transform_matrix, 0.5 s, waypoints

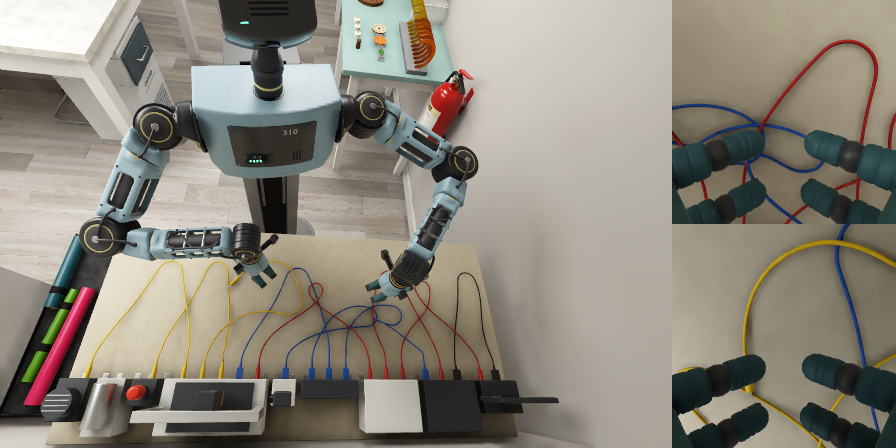R 317 -86 84, 0 -1 -100, 82 57 0, 20, tips 19 -18 109, 19 18 109, -19 18 109, -19 -18 109. L 452 284 98, 0 -1 -100, -13 99 -1, 22, tips 19 19 109, 19 -19 109, -19 -19 109, -19 19 109. Base. Camera 630 -27 984, -42 21 -88, 21 97 13
right matrix: -0.575 0.818 0.004 0.317 0.818 0.575 -0.007 -0.086 -0.008 -0.001 -1.000 0.084; gripper: 0.020; thumb: 0.019 -0.018 0.109; index: 0.019 0.018 0.109; middle: -0.019 0.018 0.109; ring: -0.019 -0.018 0.109
left matrix: -0.991 -0.132 0.000 0.452 -0.132 0.991 -0.006 0.284 0.001 -0.006 -1.000 0.098; gripper: 0.022; thumb: 0.019 0.019 0.109; index: 0.019 -0.019 0.109; middle: -0.019 -0.019 0.109; ring: -0.019 0.019 0.109
base: 0.000 0.000 0.000

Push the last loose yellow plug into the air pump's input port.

right matrix: -0.575 0.818 0.005 0.316 0.818 0.575 0.003 -0.094 -0.001 0.006 -1.000 0.084; thumb: 0.019 -0.019 0.109; index: 0.019 0.019 0.109
left matrix: -0.991 -0.131 0.002 0.451 -0.131 0.991 0.004 0.276 -0.002 0.003 -1.000 0.102; ring: -0.019 0.018 0.109
base: -0.013 -0.053 0.000
